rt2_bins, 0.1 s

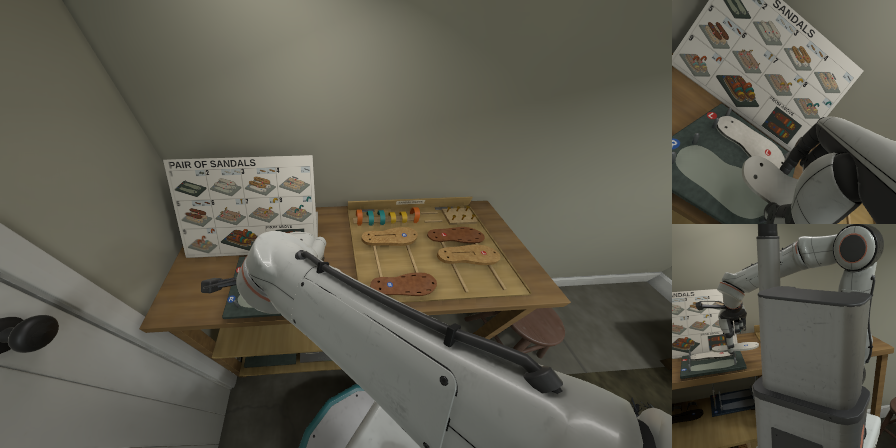R 144 485 889, 2 0 -100, 69 72 1, 28, tips 21 33 177, 22 100 178, 9 64 89, -14 60 80, -31 60 72. Base. Head 43 46. Camera -1 212 1395, 51 47 -72, 68 -73 0

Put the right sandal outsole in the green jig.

0 115 138 128 128 128 128 230 128 128 128 128 128 128 128 128 128 128 128 128 128 128 128 128 128 128 128 128
